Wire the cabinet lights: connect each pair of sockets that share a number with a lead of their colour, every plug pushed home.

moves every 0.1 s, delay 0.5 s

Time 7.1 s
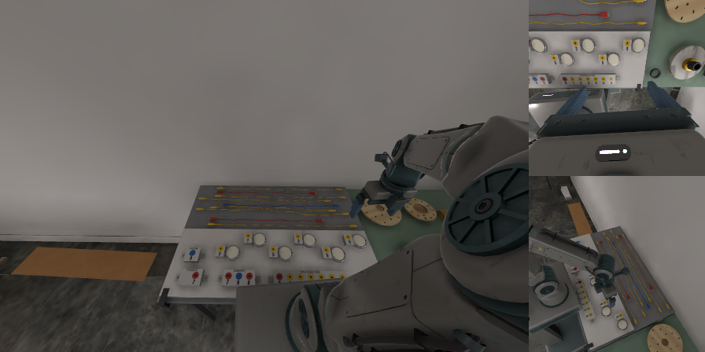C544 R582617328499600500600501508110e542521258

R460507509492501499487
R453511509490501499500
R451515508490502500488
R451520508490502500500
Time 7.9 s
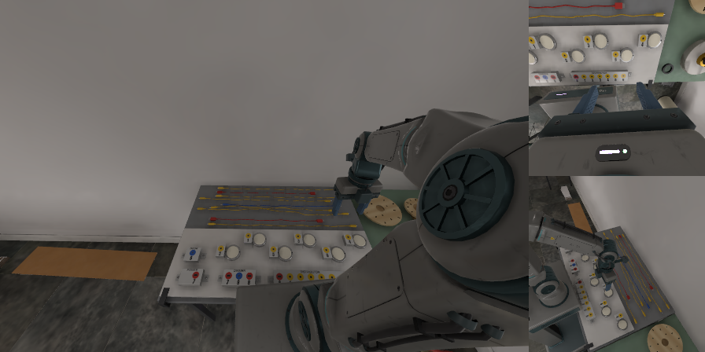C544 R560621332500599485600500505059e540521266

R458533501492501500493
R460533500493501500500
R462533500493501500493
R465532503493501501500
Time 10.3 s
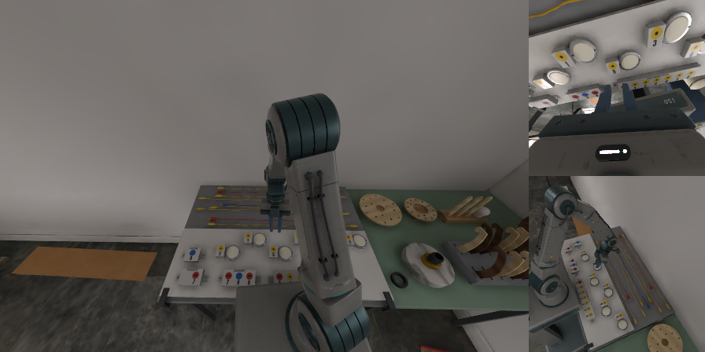C544 R513661339503592460598490484020e515534311

R537499510511513489500
R538499510510513490500
R538499510510512490500
R539499510510512489500
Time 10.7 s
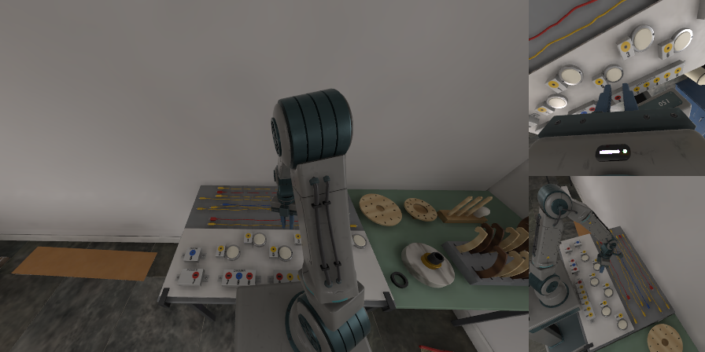C544 R527660343511595472591479463020e517532307

R538499510510513489500
R538499510510513489500e488506507
R538500510510513489500
R538501510511513489500
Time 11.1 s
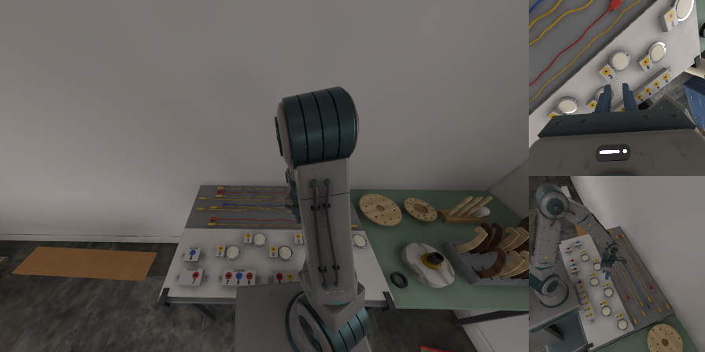C544 R543659347522596484578473444020e517531305

R538502510511513489500
R538503510510513489500
R538503510510513489500
R538505510510513489500
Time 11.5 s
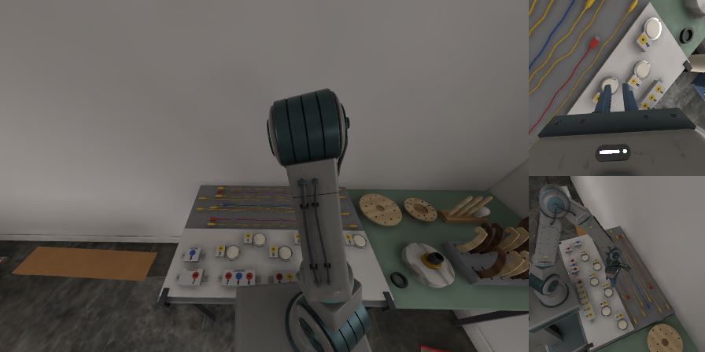C544 R559659351534594492561471426020e513533308

R538508510510513489500
R538512509510513489500
R538517509510513489500
R537520509510512490500
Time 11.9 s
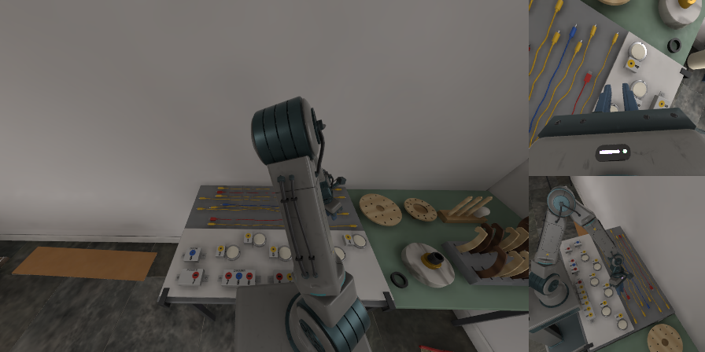C544 R575660355548588498542476412020e508540317

R534524508510511490500
R530526508509511491500
R525529506507509492500
R520529505506507494500
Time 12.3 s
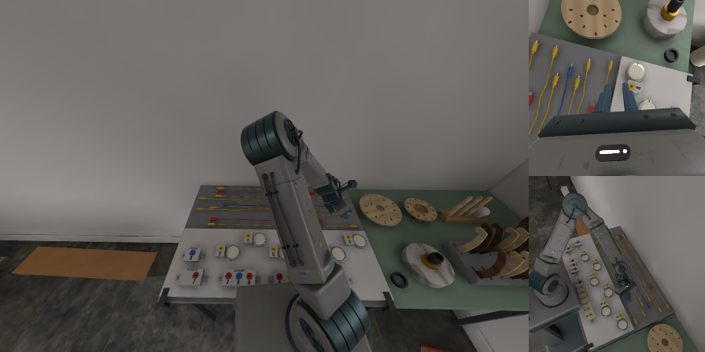C544 R592664359561579500521484403020e502554331

R514523503505505496500
R509515502503504497500
R504508501
hold
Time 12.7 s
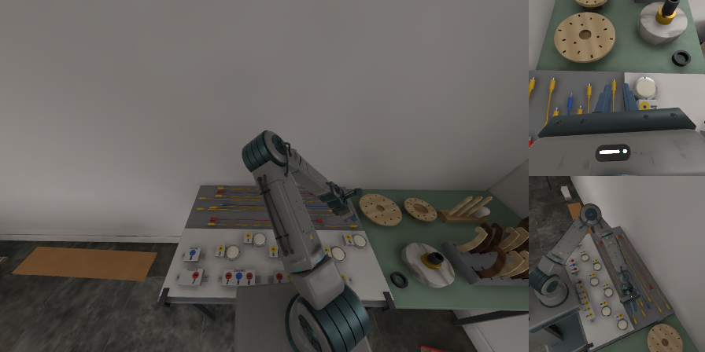C544 R605675363571570500504495400020e501574344

R500500500
hold
R500501500
R501504500
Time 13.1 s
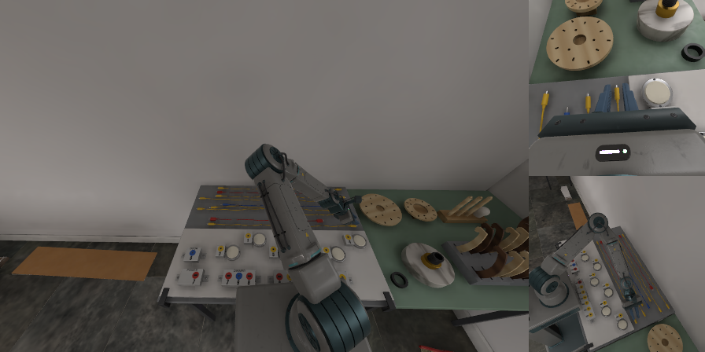C544 R609682364574567499499500400020e501585350

R502509500
R504516500
R505520500501499500500
R504520501
R502518501500499500500
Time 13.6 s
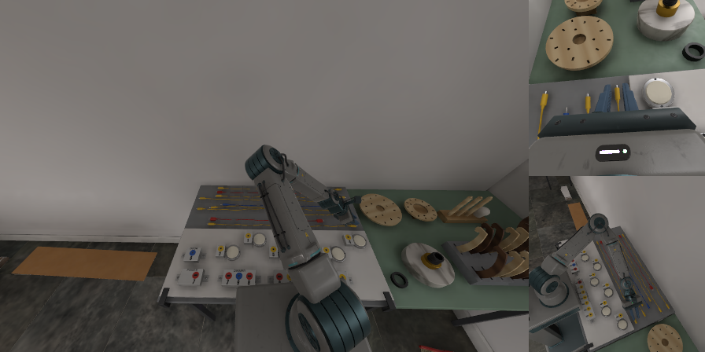C544 R609683364574567499499500400020e501585350

R501514500
R501510499
R500507500
R500506500
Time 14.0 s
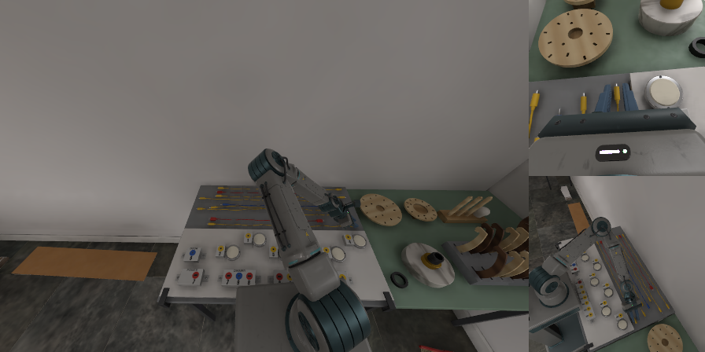C544 R611690364574567500500500400020e503591353

R500507500
hold
hold
R497504500
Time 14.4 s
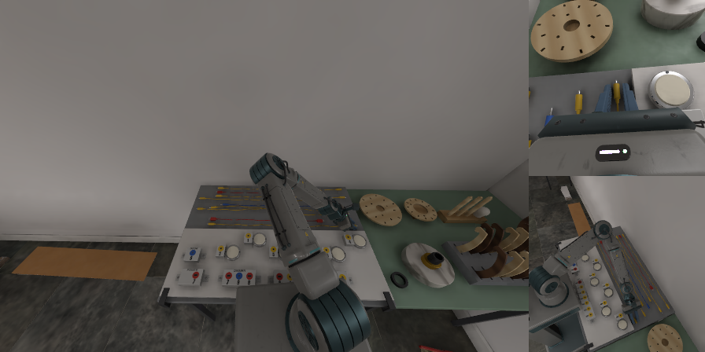C544 R611694364575566500500500400020e504595354

R495501500
R494501500
R495501500500500501480
hold
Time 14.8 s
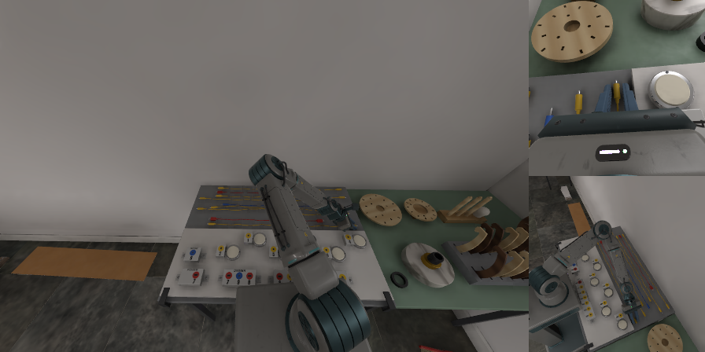C544 R611694364575566500500500400020e503596354

hold
hold
R499500500
R499495500
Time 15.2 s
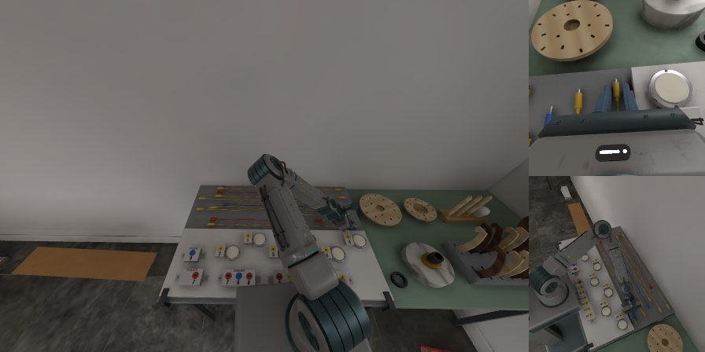C544 R610694364575566500500500400016e502596353

R499489500500500501500
R499478499499498502500
R499469497497496504500
R497462496494493507500
R497459493491491509500
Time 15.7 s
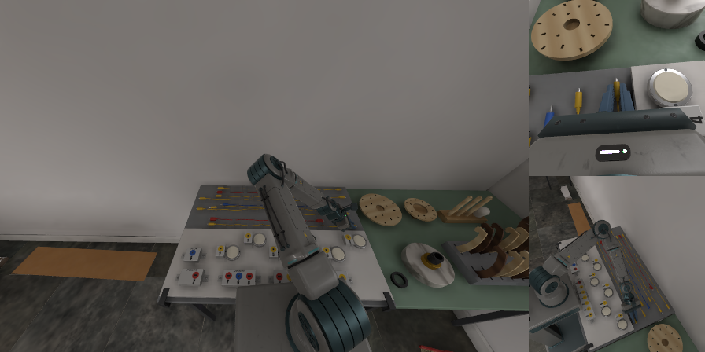C544 R610694364575566500500500400011e502595353

R495461491489490510500
R494465489489489511500
R492471488488488512500
R490475487488488512500
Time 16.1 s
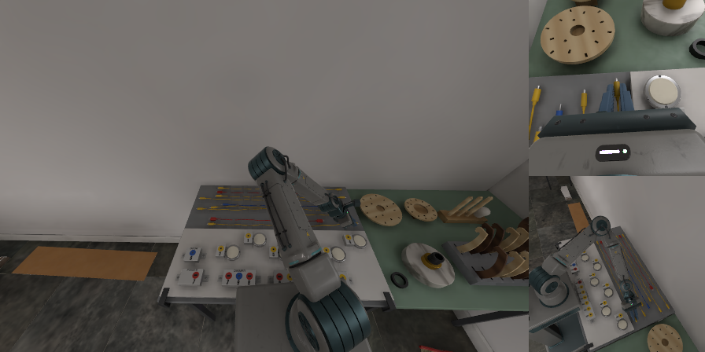C544 R609684363572570501504497400011e506578349

R489479485489488511500
R489482484489489511500
R490485484488489512500e531472469
R490489484488489512500
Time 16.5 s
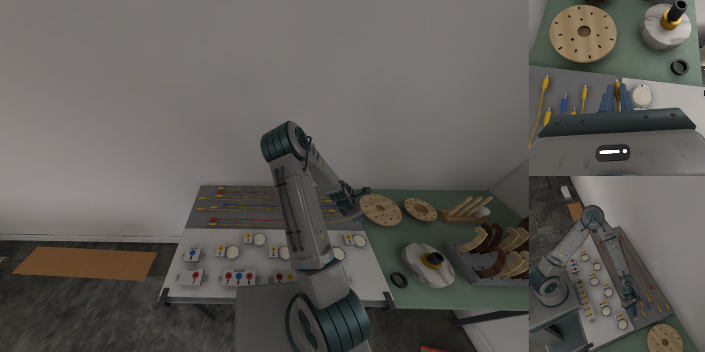C544 R607668359560580499521483404011e518553336

R489493483489488512500
R487497483489488512500
R487499483488488511500
R488500482488489511500
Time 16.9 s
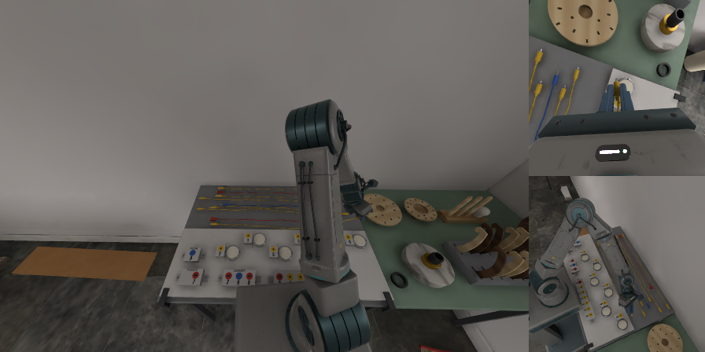C544 R602660353547588494540473412011e530539323

R487501482488489512500
R487501482488489512500
R487502482488489512500
R487503482488489512500
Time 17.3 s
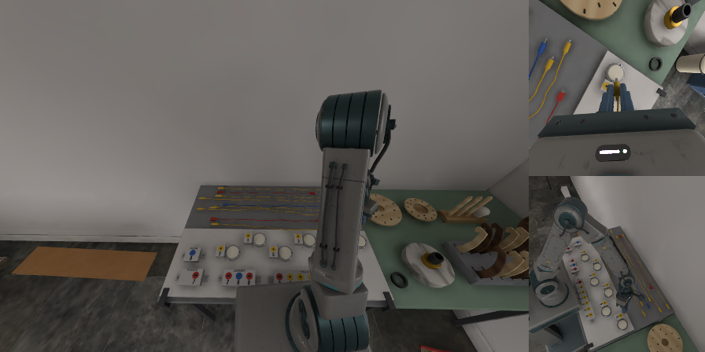C544 R597658346532593485559468426011e538534315

R487503482489488512500
R488504482489488512500
R487506481488489511500
R487508481488489511500
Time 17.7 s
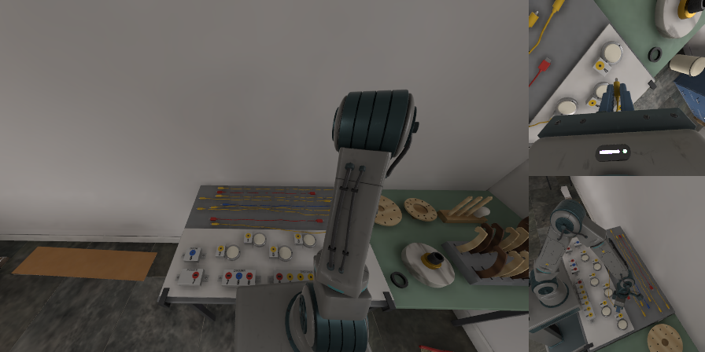C544 R591658338520594473576468443011e543533313

R487510481488488512500
R487512481488488512500
R487516482489489511500
R487518483489490511500
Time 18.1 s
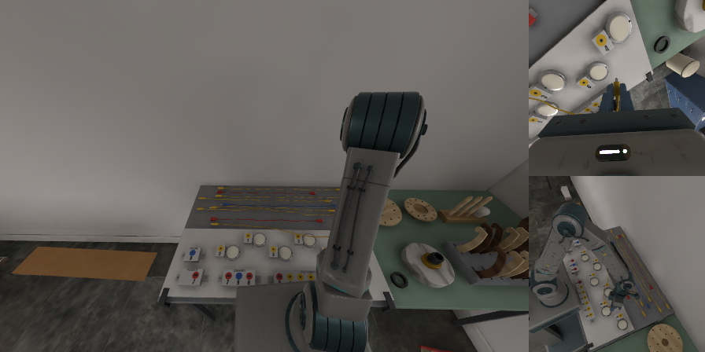C544 R586660331509591460589474462011e546535315

R489520484490490510500
R491521487491491509500
R493519491494493507500
R495514494496496504500
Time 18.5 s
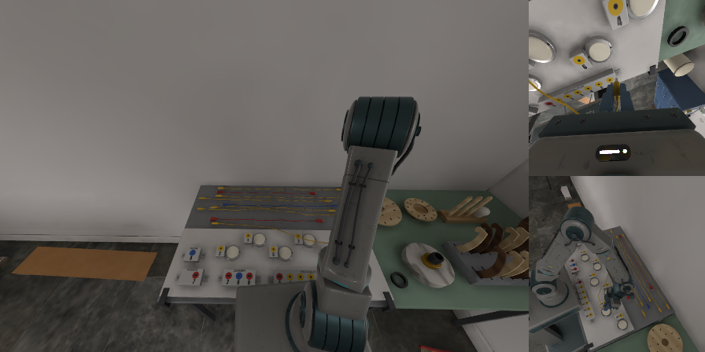C544 R580664323503584446597485481011e549539321

hold
R499502499
hold
R500500500500500501500
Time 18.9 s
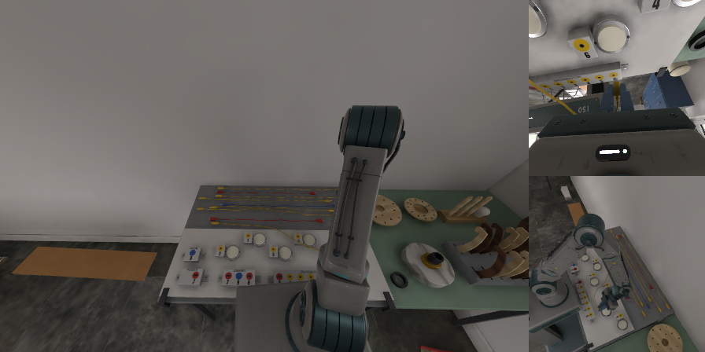C544 R576673316499576435600497496011e552547330

hold
R500500500500500500500
R500500499
R500501494
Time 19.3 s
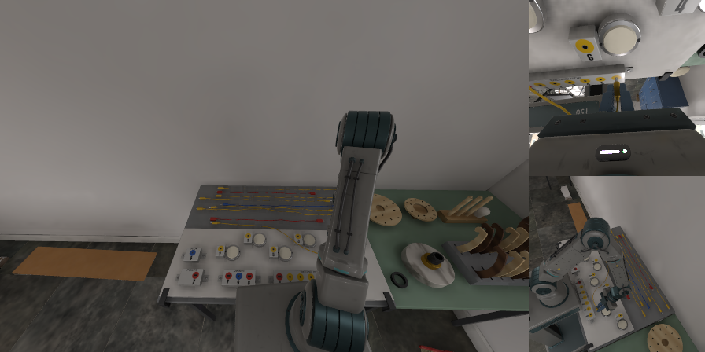C544 R575676315499574433600500498011e552549332

R500503488
R499505481
R499506478
R499507480
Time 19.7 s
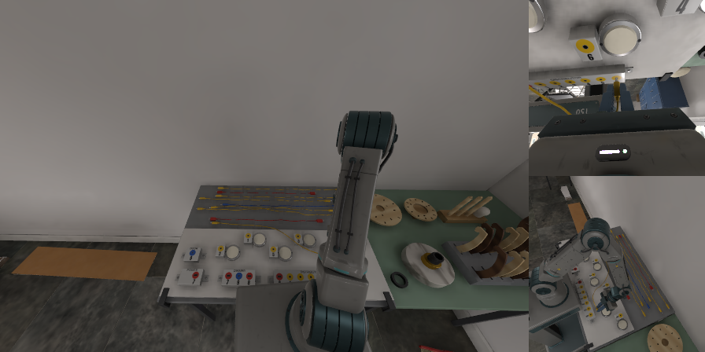C544 R575676315499574433600500498011e552549332

R499508486
R499508493
R500508497
R500508499
